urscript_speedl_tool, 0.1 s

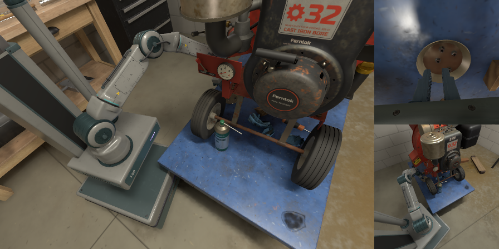R 123 700 771, 26 96 -13, 59 -5 81, 17. Base. Camera 775, -12 78 61, 99 15 0

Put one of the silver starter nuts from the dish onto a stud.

speedl(in_tool([-0.026, 0.028, 0.043, 0.17, 0.70, 0.24]), a=5)
rq_move(216)
set_base([0.000, 0.000, 0.00])
